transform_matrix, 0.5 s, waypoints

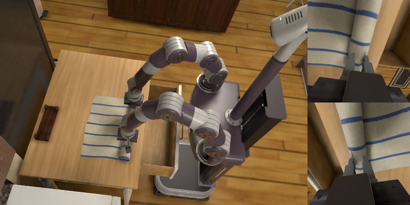R 436 -60 935, 0 1 -100, 100 -2 0, 22. L 441 135 934, 0 -1 -100, -100 2 0, 22. Base. Camera 393 644 2235, -4 -50 -86, -99 -9 10
right matrix: 0.022 1.000 -0.002 0.436 1.000 -0.022 0.007 -0.060 0.007 -0.002 -1.000 0.935; gripper: 0.022
left matrix: -0.018 -1.000 0.000 0.441 -1.000 0.018 -0.007 0.135 0.007 0.000 -1.000 0.934; gripper: 0.022
base: 0.000 0.000 0.000

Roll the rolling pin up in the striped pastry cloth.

right matrix: 0.022 1.000 0.004 0.508 1.000 -0.022 0.008 -0.062 0.008 0.003 -1.000 0.931
left matrix: -0.018 -1.000 0.006 0.512 -1.000 0.018 -0.007 0.133 0.007 -0.006 -1.000 0.931
